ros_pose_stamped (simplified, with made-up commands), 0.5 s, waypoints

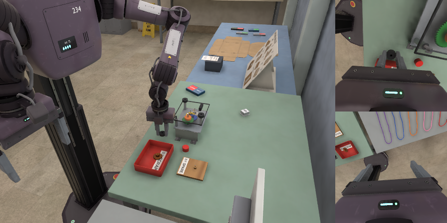R 417 -359 359, 0 0 -100, 0 -100 0, 110. L 378 128 45, 0 0 -100, 94 34 0, 25. Base. Camera 845 -512 711, -46 68 -58, 85 53 -5
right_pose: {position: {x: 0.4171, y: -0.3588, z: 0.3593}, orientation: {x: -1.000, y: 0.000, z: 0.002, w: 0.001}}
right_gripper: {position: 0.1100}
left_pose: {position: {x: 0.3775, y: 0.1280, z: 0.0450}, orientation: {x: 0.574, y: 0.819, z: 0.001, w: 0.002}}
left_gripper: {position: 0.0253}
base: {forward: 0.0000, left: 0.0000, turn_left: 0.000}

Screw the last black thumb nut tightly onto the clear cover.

right_pose: {position: {x: 0.4170, y: -0.3590, z: 0.3595}, orientation: {x: -1.000, y: 0.000, z: 0.001, w: 0.000}}
left_pose: {position: {x: 0.3882, y: 0.1487, z: 0.1442}, orientation: {x: 0.163, y: 0.987, z: 0.003, w: -0.002}}
left_gripper: {position: 0.0000}
base: {forward: 0.0000, left: -0.0001, turn_left: 0.000}
